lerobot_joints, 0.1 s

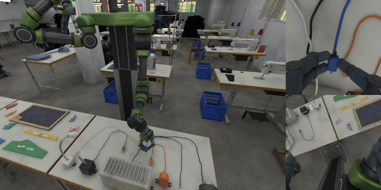R joints 47 96 141 -48 104 36, 239 -232 1529, 28 -1 -96, -32 -94 -8, 126, tips 0 -75 146, 12 74 147, -12 74 147. L joints 5 11 87 -40 -93 -89, 546 333 867, 11 0 -99, -14 99 -1, 11, tips 0 14 144, 12 -14 147, -12 -15 146. Torso joints 701. Base. Camera 1058 434 1646, -81 -19 -56, -21 98 -2
{"right_j1.pos": 46.9, "right_j2.pos": 96.1, "right_j3.pos": 141.3, "right_j4.pos": -47.7, "right_j5.pos": 104.2, "right_j6.pos": 36.5, "right_grip.pos": 100, "right_thumb_x.pos": 0.0, "right_thumb_y.pos": -74.8, "right_thumb_z.pos": 145.6, "right_index_x.pos": 11.5, "right_index_y.pos": 73.6, "right_index_z.pos": 146.7, "right_middle_x.pos": -11.5, "right_middle_y.pos": 73.6, "right_middle_z.pos": 146.7, "left_j1.pos": 5.3, "left_j2.pos": 10.8, "left_j3.pos": 87.0, "left_j4.pos": -39.6, "left_j5.pos": -92.8, "left_j6.pos": -88.9, "left_grip.pos": 9, "left_thumb_x.pos": 0.0, "left_thumb_y.pos": 13.6, "left_thumb_z.pos": 144.0, "left_index_x.pos": 11.5, "left_index_y.pos": -13.6, "left_index_z.pos": 146.7, "left_middle_x.pos": -11.5, "left_middle_y.pos": -15.3, "left_middle_z.pos": 146.2, "t1.pos": 701.4, "forward.pos": 0.0, "left.pos": 0.0, "turn_left.pos": 0.0}

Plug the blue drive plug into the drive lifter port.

{"right_j1.pos": 46.7, "right_j2.pos": 96.0, "right_j3.pos": 141.3, "right_j4.pos": -47.8, "right_j5.pos": 104.4, "right_j6.pos": 36.5, "right_grip.pos": 100, "right_thumb_x.pos": 0.0, "right_thumb_y.pos": -74.8, "right_thumb_z.pos": 145.6, "right_index_x.pos": 11.5, "right_index_y.pos": 73.6, "right_index_z.pos": 146.8, "right_middle_x.pos": -11.5, "right_middle_y.pos": 73.6, "right_middle_z.pos": 146.8, "left_j1.pos": -0.9, "left_j2.pos": 13.8, "left_j3.pos": 87.3, "left_j4.pos": -37.5, "left_j5.pos": -97.3, "left_j6.pos": -89.5, "left_grip.pos": 0, "left_thumb_x.pos": 0.0, "left_thumb_y.pos": -20.4, "left_thumb_z.pos": 121.8, "left_index_x.pos": 11.5, "left_index_y.pos": 16.5, "left_index_z.pos": 130.8, "left_middle_x.pos": -11.5, "left_middle_y.pos": 13.8, "left_middle_z.pos": 131.5, "t1.pos": 701.4, "forward.pos": 0.1, "left.pos": 0.0, "turn_left.pos": 0.0}
